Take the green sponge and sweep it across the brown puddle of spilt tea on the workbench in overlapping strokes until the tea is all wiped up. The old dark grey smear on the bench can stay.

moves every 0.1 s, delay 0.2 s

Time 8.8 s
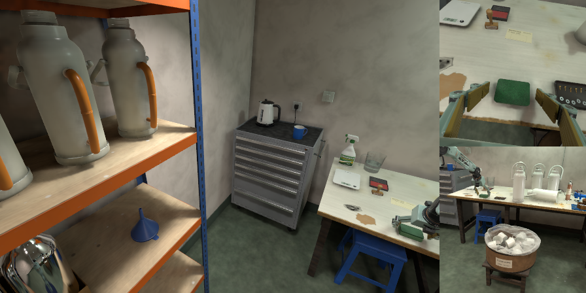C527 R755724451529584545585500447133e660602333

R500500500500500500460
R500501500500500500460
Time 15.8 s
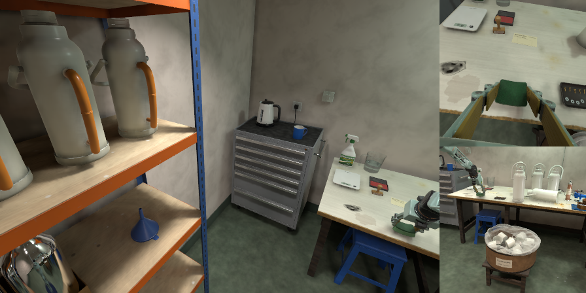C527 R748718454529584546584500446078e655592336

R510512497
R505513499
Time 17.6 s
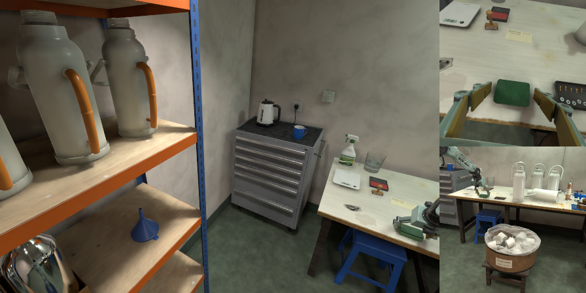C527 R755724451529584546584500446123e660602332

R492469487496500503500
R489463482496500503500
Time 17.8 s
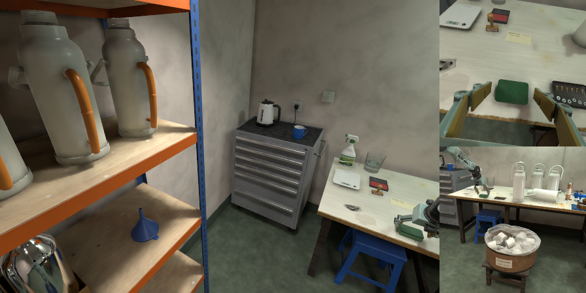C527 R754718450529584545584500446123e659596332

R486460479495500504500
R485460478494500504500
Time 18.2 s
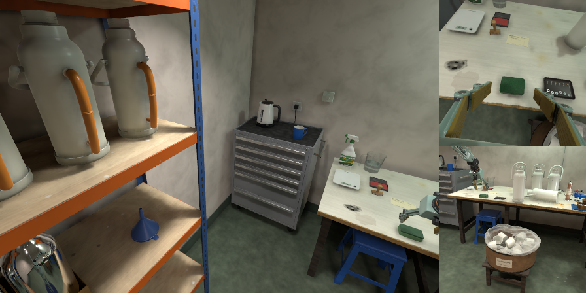C527 R749702442527587542584500446123e658574330

R494481490
R497492495497500502500
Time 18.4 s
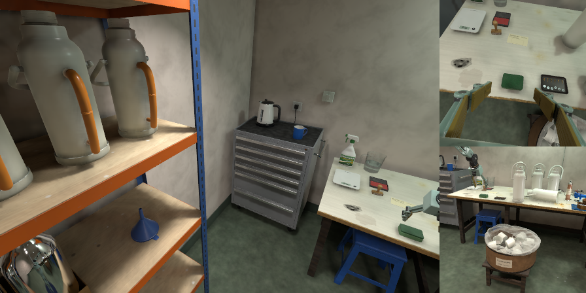C527 R746695438525589539584500446123e656564328

R499498498
hold
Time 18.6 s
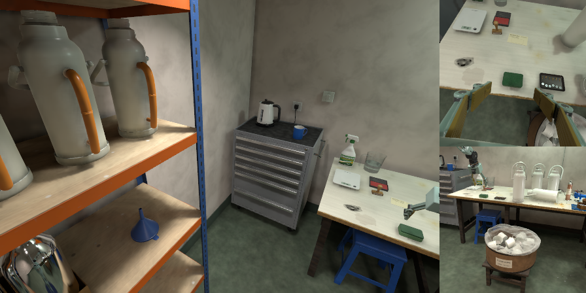C527 R745692436524590537584500446123e655560327

R500501500499500501500
hold
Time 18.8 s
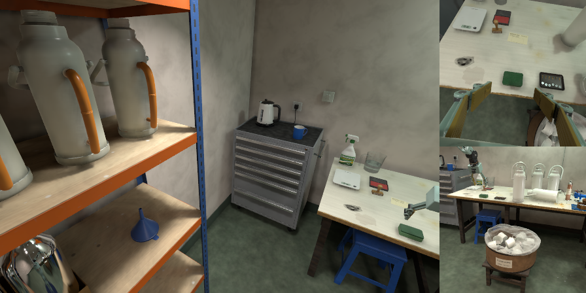C527 R745691435523590536584500446123e655559327

hold
hold
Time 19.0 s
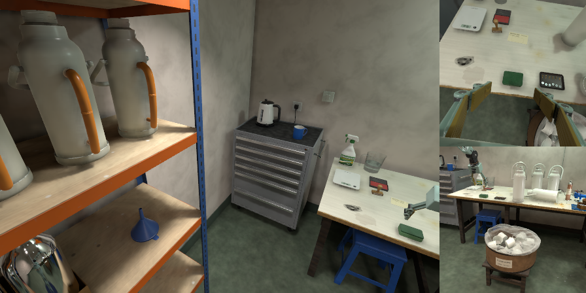C527 R745691435523591536584500446123e656560327

hold
hold
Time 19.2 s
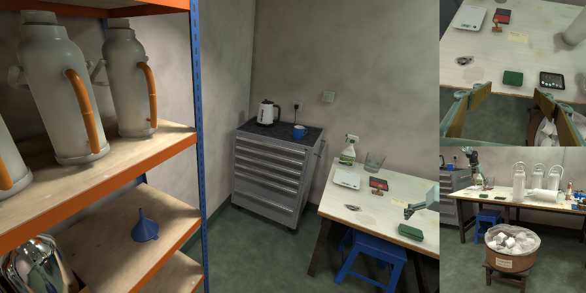C527 R745692435523591535584500446123e656561327

hold
hold
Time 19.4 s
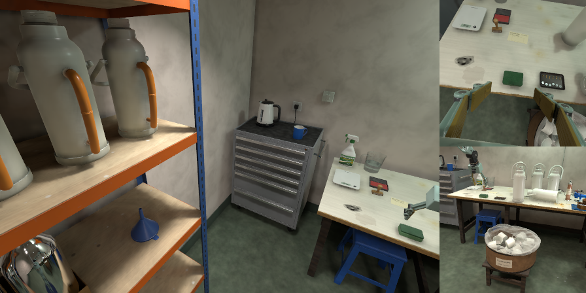C527 R745692435523591535584500446123e656560327

hold
hold
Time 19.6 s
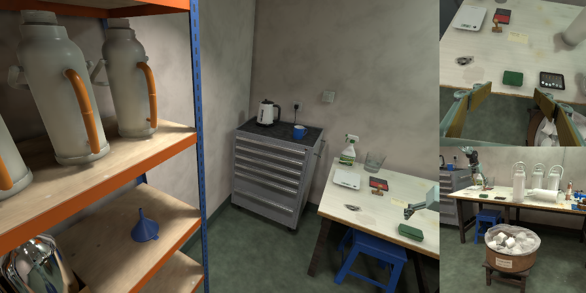C527 R745692435523591536584500446123e656560327

hold
hold
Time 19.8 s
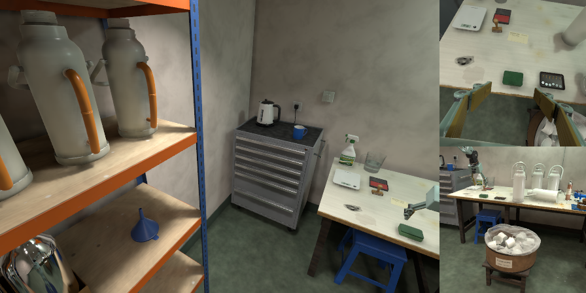C527 R745692435523591536584500446123e656560327

hold
hold
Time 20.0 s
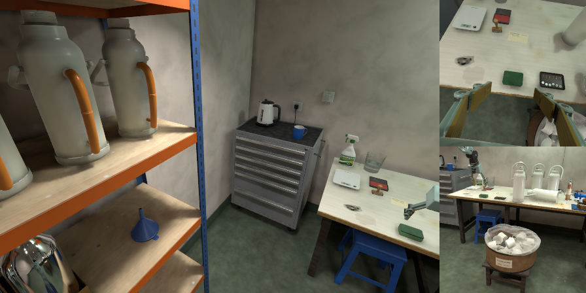C527 R745692435523591536584500446123e656560327

hold
hold
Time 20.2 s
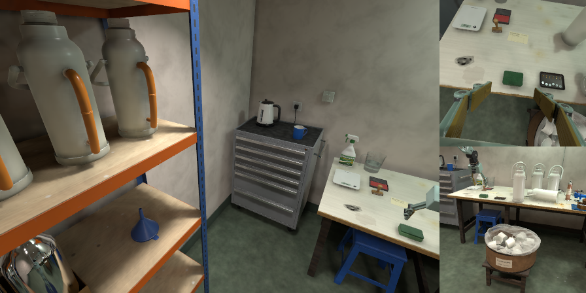C527 R745692435523591536584500446123e656560327

done
